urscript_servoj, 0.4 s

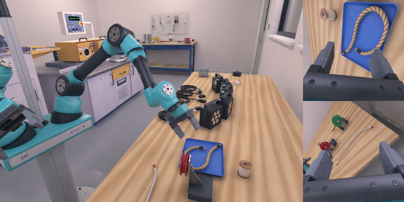R joints -10 11 125 47 -24 156, 564 -251 1087, 87 2 -49, -26 -84 -48, 94. L joints 4 45 99 -120 12 -156, 805 239 927, 66 -3 -75, -75 -17 -64, 71. Camera 1064 -360 1329, -55 74 -38, 81 58 -4
servoj([-0.1711, 0.1927, 2.1888, 0.8148, -0.4241, 2.7258]) # right
rq_move(0) # right
servoj([0.0720, 0.7788, 1.7210, -2.0973, 0.2163, -2.7264]) # left
rq_move(63) # left

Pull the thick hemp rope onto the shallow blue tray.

servoj([-0.1713, 0.1934, 2.1882, 0.8164, -0.4247, 2.7244]) # right
servoj([0.0479, 0.6691, 1.8003, -2.0631, 0.2179, -2.7464]) # left
rq_move(38) # left
